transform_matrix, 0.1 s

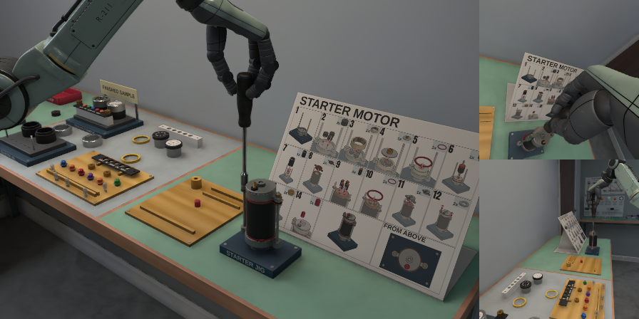R 665 141 330, 0 1 -100, 92 38 0, 14, tips 18 49 146, 27 75 150, 9 88 153, -16 70 146. Base. Camera 764 -689 580, -10 90 -42, 99 11 -1
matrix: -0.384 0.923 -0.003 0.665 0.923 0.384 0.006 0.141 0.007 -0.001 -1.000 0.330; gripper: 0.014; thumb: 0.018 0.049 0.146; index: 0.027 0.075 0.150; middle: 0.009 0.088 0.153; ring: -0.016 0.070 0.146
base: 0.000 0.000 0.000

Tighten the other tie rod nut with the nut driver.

matrix: -0.187 0.982 -0.002 0.667 0.982 0.187 0.006 0.144 0.006 -0.001 -1.000 0.331; gripper: 0.000; thumb: 0.020 0.060 0.142; middle: 0.007 0.081 0.151; ring: -0.015 0.065 0.144
base: 0.000 0.000 -0.001
